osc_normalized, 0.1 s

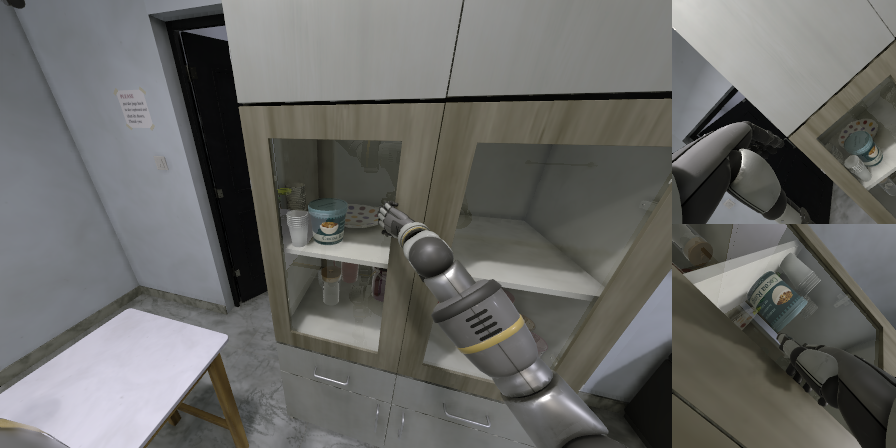R 702 -1 1258, 96 -28 4, 28 96 0, 0, tips 54 81 67, 20 70 88, 4 72 93, -11 70 89, -26 57 76. L 355 379 1609, 43 4 -90, -90 -4 -43, 81, tips 13 10 103, 18 -89 104, 3 -89 105, -11 -90 102, -24 -88 86. Camera 133 26 1483, 88 24 -41, 27 -96 0

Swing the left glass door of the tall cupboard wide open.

[0.008, -0.048, 0.000, 0.000, 0.000, 0.000, 1.00, 0.000, 0.000, 0.000, 0.004, -0.006, -0.003, 0.000, 0.000, 0.000, 0.000, 0.000, 0.000, 0.000, 0.000, 0.000, -0.008, 0.041, -0.009, -0.007, -0.002, 0.000, -1.00, 0.000, 0.000, 0.000, 0.000, 0.000, 0.000, 0.000, 0.000, 0.000, 0.000, 0.000, 0.000, 0.000, 0.000, 0.000]
